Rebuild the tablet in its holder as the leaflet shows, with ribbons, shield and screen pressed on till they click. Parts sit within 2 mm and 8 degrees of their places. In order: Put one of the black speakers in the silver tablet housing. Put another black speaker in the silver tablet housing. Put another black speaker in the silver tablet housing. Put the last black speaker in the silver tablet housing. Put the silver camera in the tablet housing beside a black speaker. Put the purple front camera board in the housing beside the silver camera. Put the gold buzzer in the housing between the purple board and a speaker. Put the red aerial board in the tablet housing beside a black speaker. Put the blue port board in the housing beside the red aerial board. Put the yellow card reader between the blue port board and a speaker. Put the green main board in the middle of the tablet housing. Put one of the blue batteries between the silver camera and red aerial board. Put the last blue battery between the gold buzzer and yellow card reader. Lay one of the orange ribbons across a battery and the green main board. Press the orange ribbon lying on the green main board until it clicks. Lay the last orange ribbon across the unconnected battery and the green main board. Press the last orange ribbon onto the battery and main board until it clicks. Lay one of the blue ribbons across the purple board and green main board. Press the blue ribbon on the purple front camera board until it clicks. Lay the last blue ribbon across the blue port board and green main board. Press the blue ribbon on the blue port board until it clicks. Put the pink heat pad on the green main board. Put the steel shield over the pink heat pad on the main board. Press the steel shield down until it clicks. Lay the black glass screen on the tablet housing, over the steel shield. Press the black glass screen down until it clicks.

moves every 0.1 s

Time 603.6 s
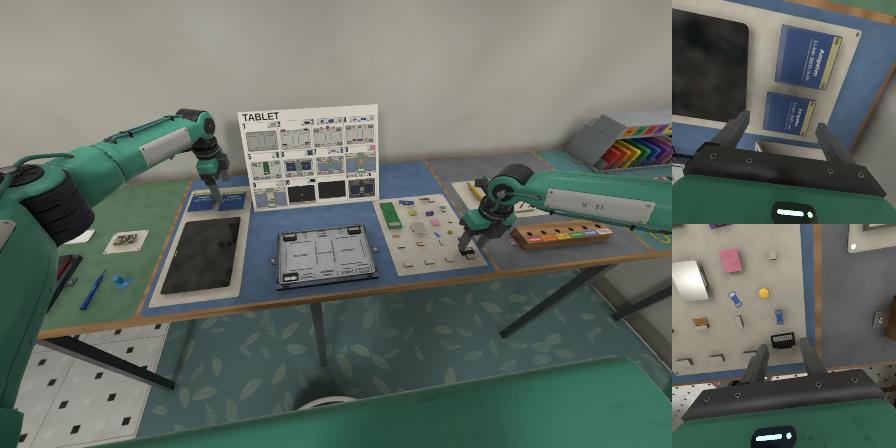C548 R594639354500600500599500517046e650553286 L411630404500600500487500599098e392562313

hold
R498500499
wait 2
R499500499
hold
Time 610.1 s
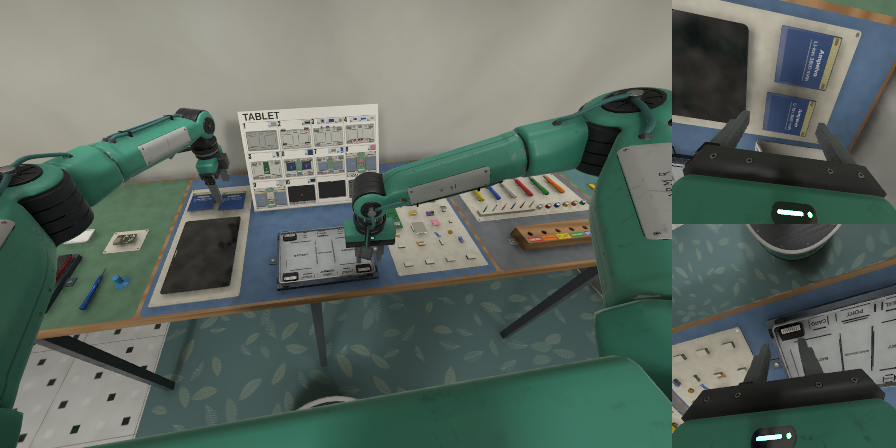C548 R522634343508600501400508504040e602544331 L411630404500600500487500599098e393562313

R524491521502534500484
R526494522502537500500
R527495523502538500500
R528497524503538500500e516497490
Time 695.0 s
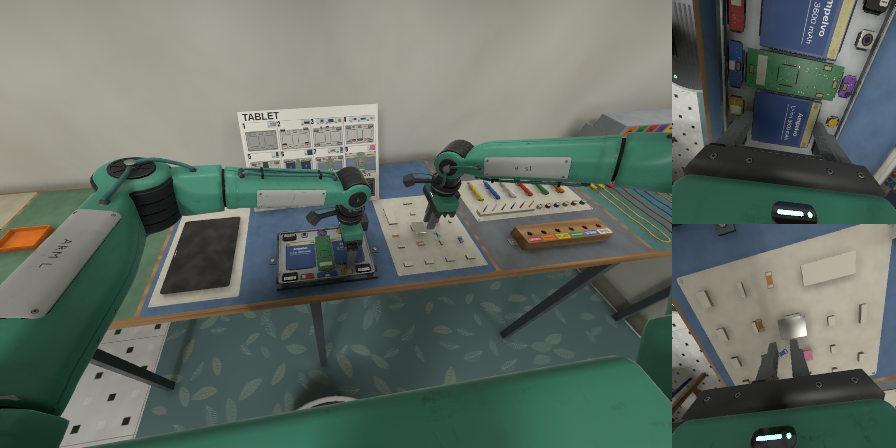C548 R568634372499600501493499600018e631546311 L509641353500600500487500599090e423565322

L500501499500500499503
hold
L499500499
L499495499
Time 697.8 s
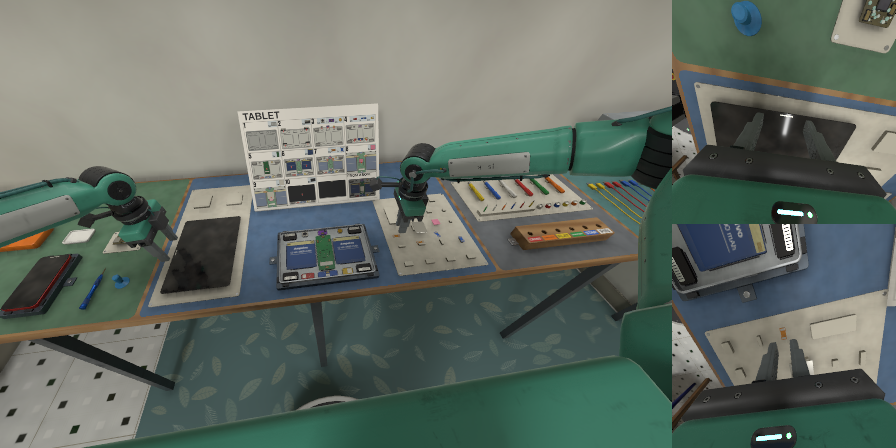C548 R547636369500600500493500600018e619544321 L388636351509600502487499599060e347559267

R494511498 L485506499
L494504499
R500502500 L498502499
hold
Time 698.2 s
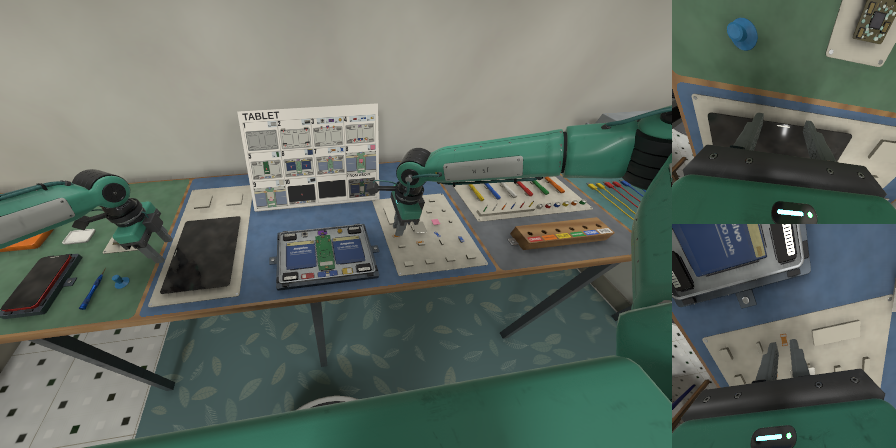C548 R546638369499600501493499600018e617545323 L385638351509600502487499599060e346560265

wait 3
R501500499 L501500499
R502501499 L502500500
hold
hold
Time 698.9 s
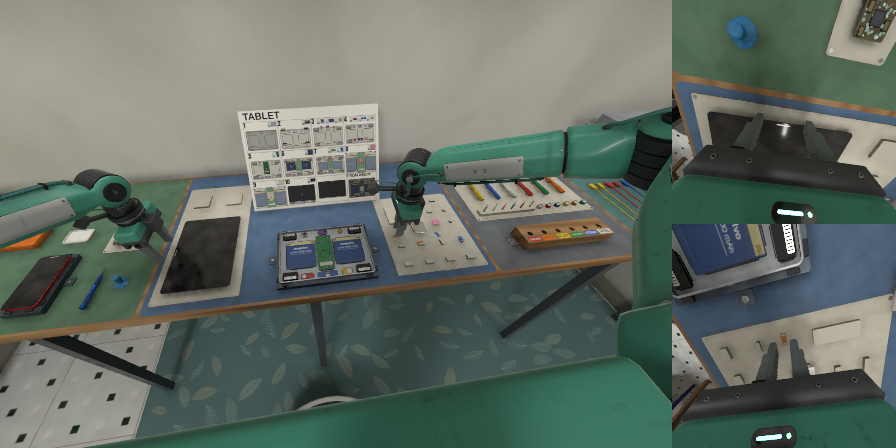C548 R546638369499600501493499600018e618545322 L385638351508600502487499599060e346560266

R500500499
hold
R500504499
R500511499500501499500
R500515499
R500513499500501500500
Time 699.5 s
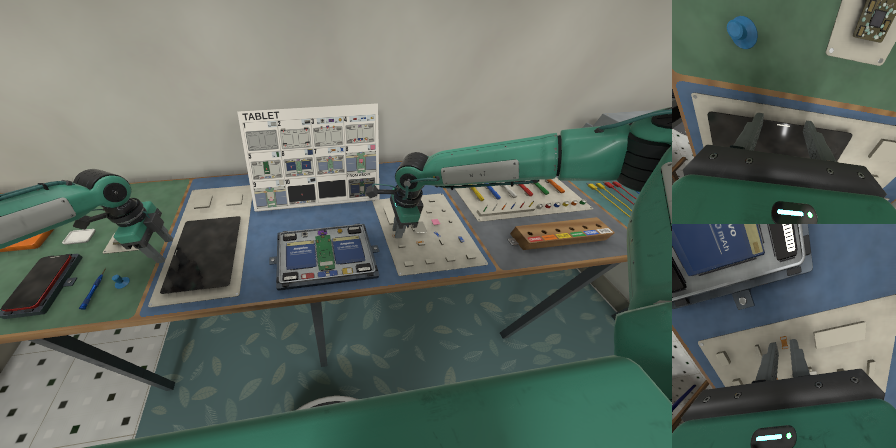C548 R546641369500600500494500600018e616547323 L385638351508600502487499599060e346560266

R500509499
R500506499
R500504499
hold
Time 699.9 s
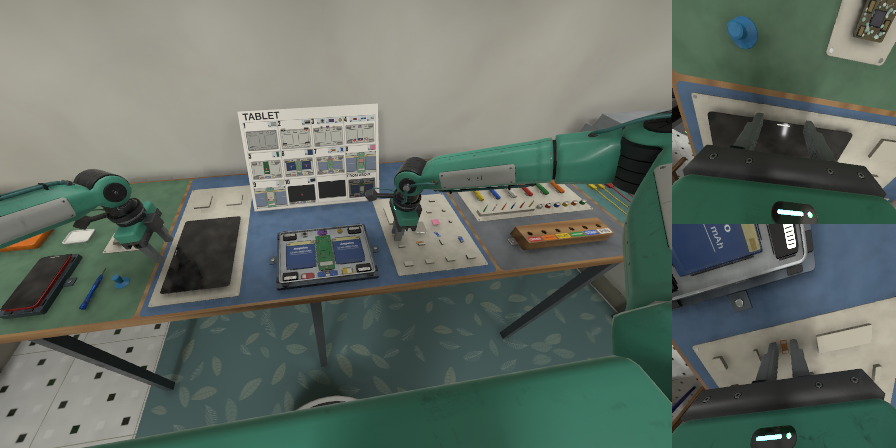C548 R546644369500600501494499600018e616548324 L385638351508600502487499599060e346560266

R501503500500500500491
hold
hold
R500503499
hold
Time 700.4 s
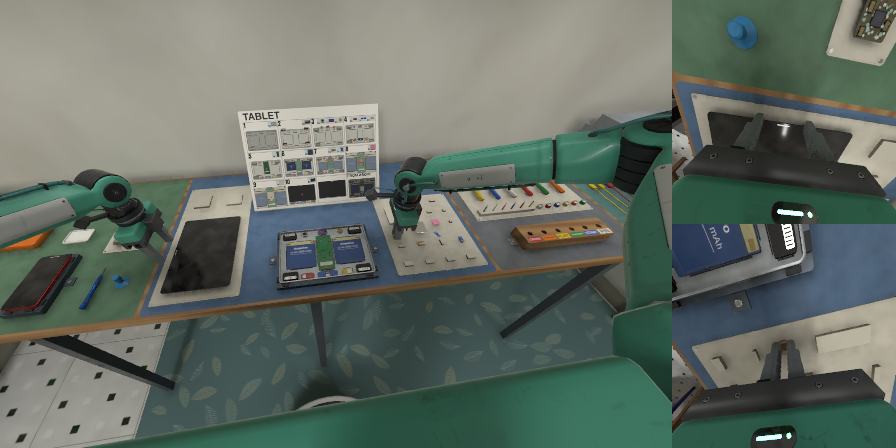C548 R545644369500600501494499600010e616548324 L385638351509600502487499599060e346560266

hold
R501502499
hold
R501501499
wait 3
R501500499
R500499499
R500494499
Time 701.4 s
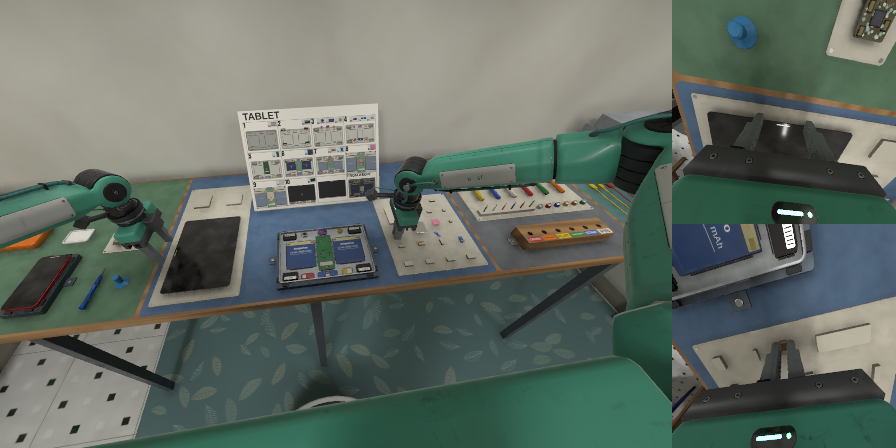C548 R546643369500600500494500600010e616548324 L385638351508600502487499599060e346560266

R498489499
R488484498
R476481496500499500500e485488508
R463482494e476488513
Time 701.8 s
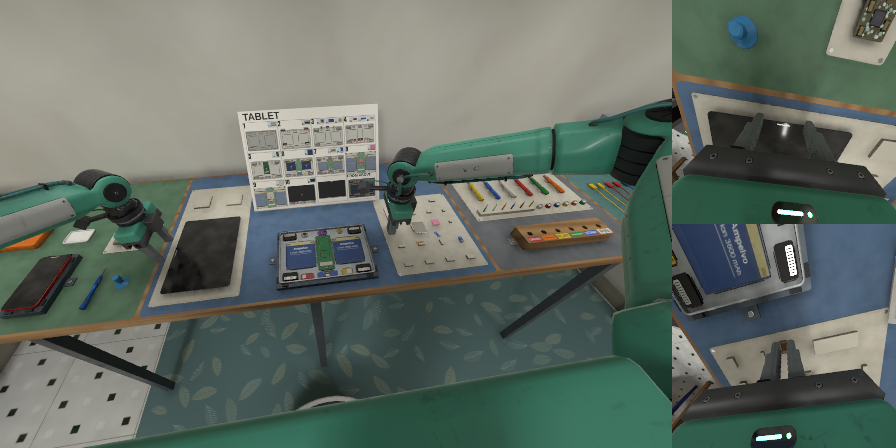C548 R538636368500600501493499600010e614545325 L385638351508600502487499599060e346560266

R454487492500498500500e467491517
R449492492e463495518
R448495492500498500500e459497518
R449499492
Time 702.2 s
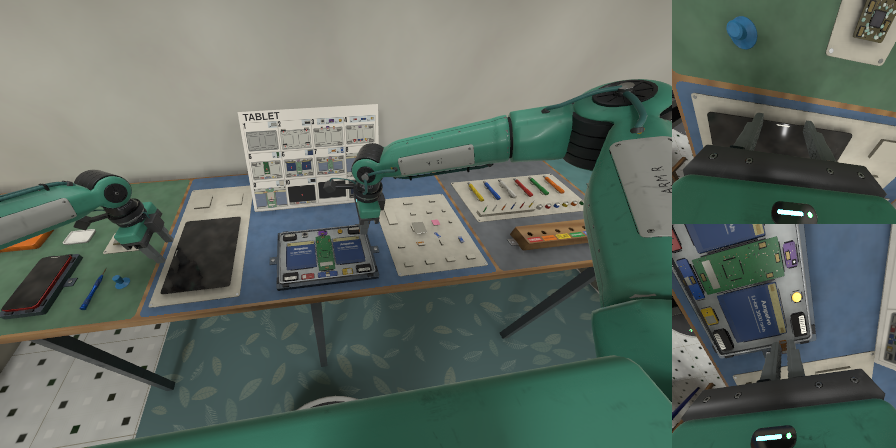C548 R516633365500600500491500600010e599543332 L385638351508600502487499599060e346560266

R448501492500498500500
R449504492
R450506492
R457508493501499501500e459505508
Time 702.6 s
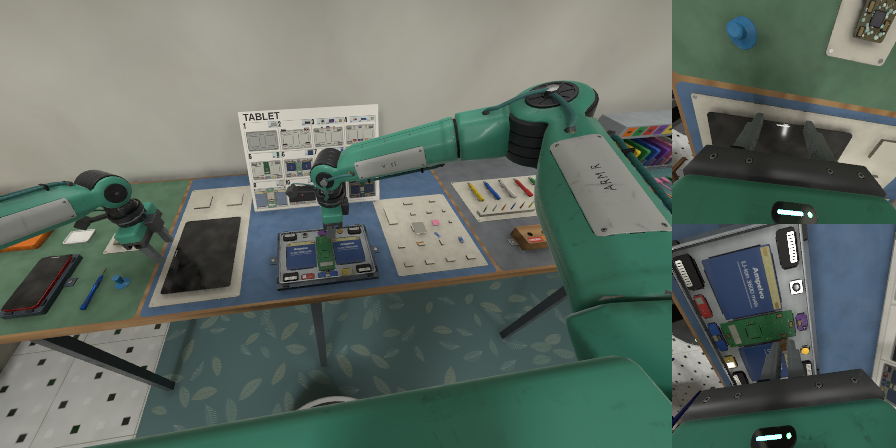C548 R494635362500600500489500599010e580545338 L385638351508600502487499599060e347560266

R464510494501498501500
R476510496
R487508497
R495505499
